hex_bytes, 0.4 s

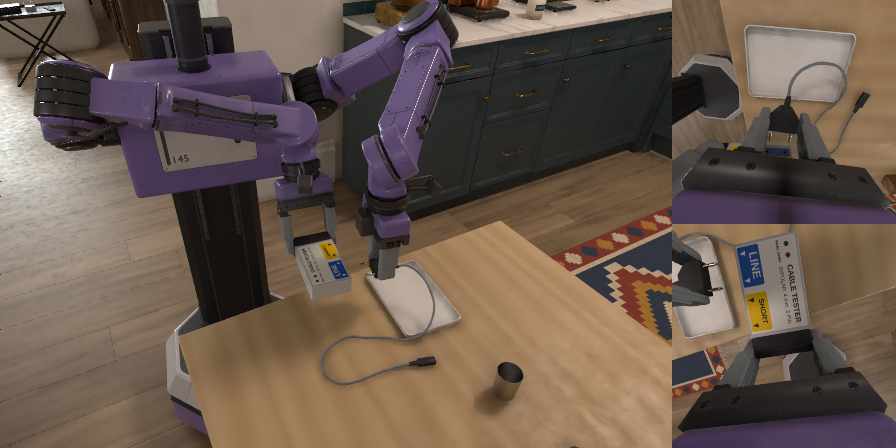R -46 544 675, 11 95 -29, -94 0 -33, 70. L 81 541 611, 0 100 0, 27 0 -96, 39. Camera 1454, 0 60 80, 100 0 0

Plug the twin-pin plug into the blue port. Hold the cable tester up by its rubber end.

80B7FF7FA8068628035DB7877E07F47FD80A779B11
